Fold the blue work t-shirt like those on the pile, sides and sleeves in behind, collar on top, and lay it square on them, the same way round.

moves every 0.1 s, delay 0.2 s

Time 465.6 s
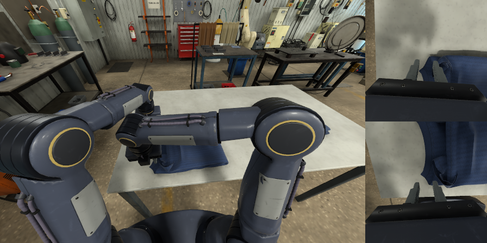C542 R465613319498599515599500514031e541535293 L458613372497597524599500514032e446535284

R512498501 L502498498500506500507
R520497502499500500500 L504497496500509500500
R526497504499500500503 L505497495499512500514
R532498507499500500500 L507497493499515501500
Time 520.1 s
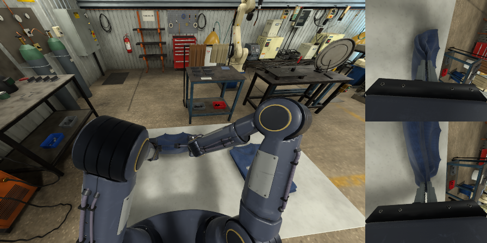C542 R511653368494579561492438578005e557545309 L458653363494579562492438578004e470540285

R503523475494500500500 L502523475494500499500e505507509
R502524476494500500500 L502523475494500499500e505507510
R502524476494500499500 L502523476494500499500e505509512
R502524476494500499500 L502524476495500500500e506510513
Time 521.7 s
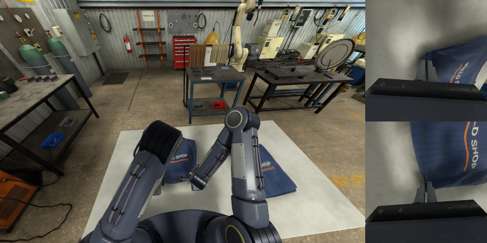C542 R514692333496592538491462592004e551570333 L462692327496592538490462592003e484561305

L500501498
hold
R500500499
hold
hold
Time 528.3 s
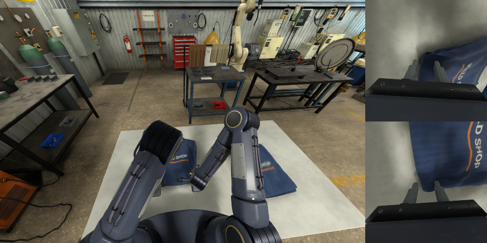C542 R515691331496593535491464593038e550570333 L462691326496593535490464593040e484561305

R499486499 L500486499
L500495499
hold
R500500499
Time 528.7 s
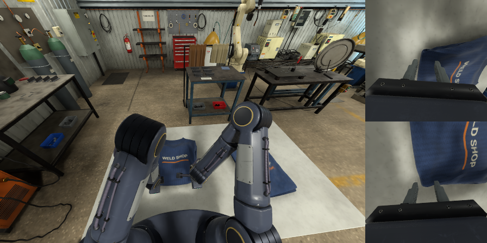C542 R515684331497596529491471595038e551559325 L462684325497596529490470595040e475551300

L499500499500500500500
hold
L500499499
R499500499
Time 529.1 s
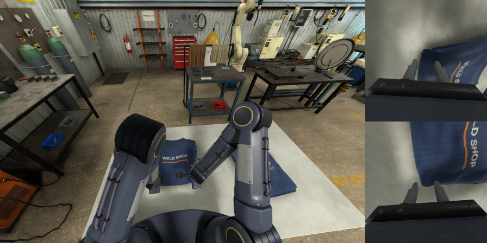C542 R515684331497596529491471595038e551559325 L462684325497596529490470595040e475551300

hold
hold
L500500500
R500498503 L499498504
R500495509499500500500 L498495509499500500500
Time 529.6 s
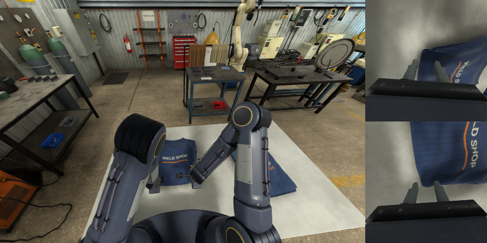C542 R514684331497596529491471595038e551559326 L462684325497596529490470595040e475551300

R500492517498500500500 L498492516498500500500
R499490524498500500500 L497491523497500500500
R499490529497500500500 L496490529497500500500
R498490533497499499500 L495490533497500499500
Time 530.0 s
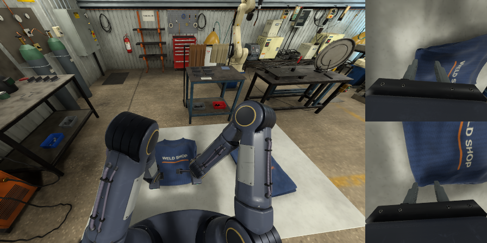C542 R514682338497596527491473596038e551555322 L461681332497596527490473596040e468549300

R498490535497499499500e511503502 L495491534497500499500
R499492535497500500500 L495492535497500500497
R500494535497500500500 L496494535497500500500
R499496536497500500500 L496495536497500499497
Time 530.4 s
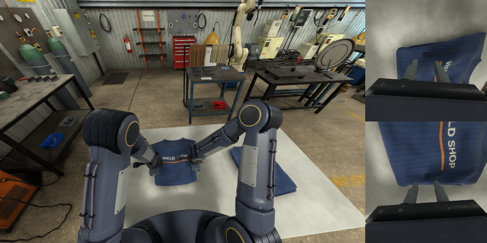C542 R514678352498597522490478597038e556556322 L459678347498598522490478597040e457548304

R499497536497500499500 L495497536497500499500
R499499536497500499500 L495499535497500500500e484515517
R499500536496500500500 L495501535496500500500
R500502536496500500500 L494502535496500499500
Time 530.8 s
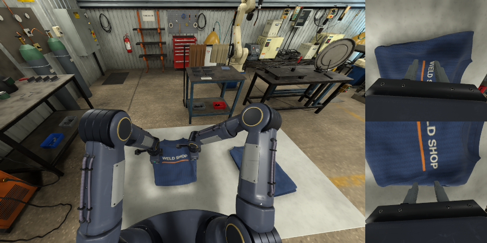C542 R514677368498599517490483598038e560563327 L457677362498599517490483598037e449553310

R500504535496500499500 L495504534496500499500
R499507535496500499497 L494506534496500500500
R500509534496500500500 L495508533496500500500
R500510535496500500500 L495510534496500499497
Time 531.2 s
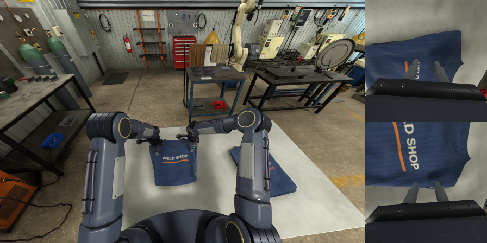C542 R513679381499599511490489599038e560571332 L455678376499599511490489599037e446560316

R500511534497500499500 L495511533496500499500
R499512533497500499500 L494512532497500500500
R499511529497500500500 L496512528497500500500
R500510525497500500500 L497511524497500499500
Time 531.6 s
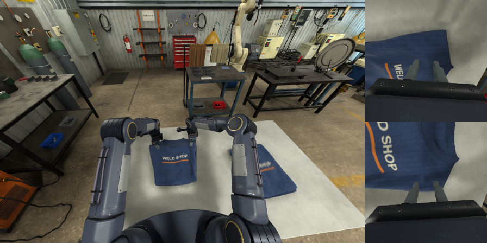C542 R514683397499600504490495599035e557584339 L453683390499600504490496599034e444574325

R500508519498500499500 L496509519
R500506512 L497506512500500500500
R500502505 L499502505500500500500
hold
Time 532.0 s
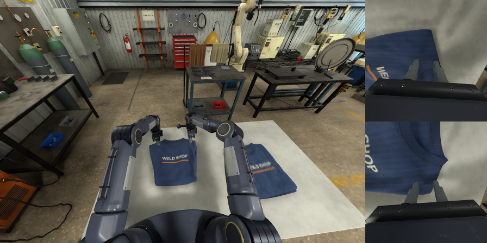C542 R513688406500600500490500599035e550597343 L451688400500600500490500599034e444589331

hold
hold
R499505500498500500497 L500505500499500500500
R497511501497500500500 L501511501497500500500
R496515501 L501515502
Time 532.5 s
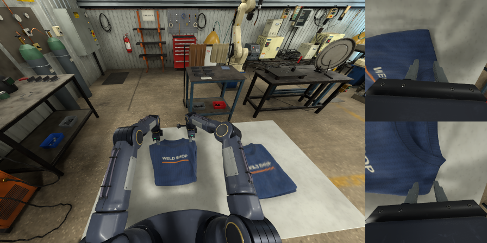C542 R513688408500600500490500599035e548600344 L451688401500600500490500599034e445593332

R497514501 L500514502
R498512500 L500512501
R499510501 L500510501
R499508500 L500507500
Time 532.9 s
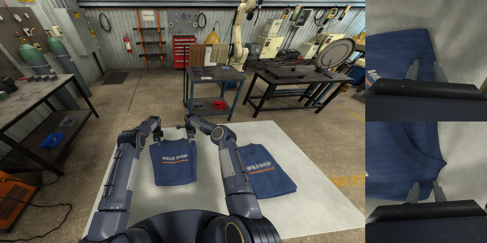C542 R512694408500600497490503599032e545606344 L452694402500600497490503599034e445599333

R499504500 L499505499
R499502499 L499502499500500500497
R500503499500500500495 L500502499500500500492
R500502498 L500502498
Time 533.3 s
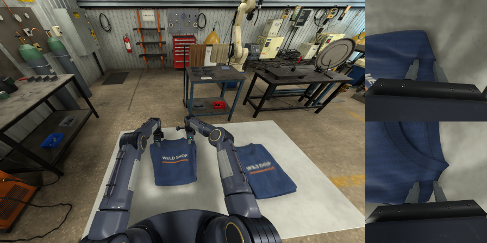C542 R512697409500600498490502599033e543609345 L452697403500600497490503599034e446603334

R500502497500500500490 L500502497
R500502496 L500502497501500500493
R500502495500500500490 L500501496501500500490
R500502496501500500495 L500502496
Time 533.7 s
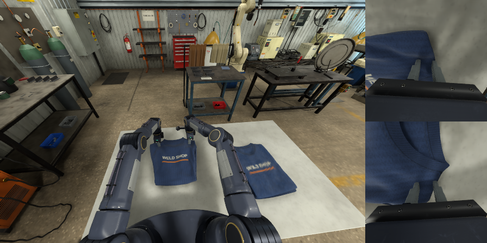C542 R512697409500600497490503599027e543609345 L452697403500600497490503599022e446603334

R500502496501500500490 L500502496500500500496
R500502496
R501502496500500501494 L500502496500500500493
R501502496500500501494 L500502495500500500493
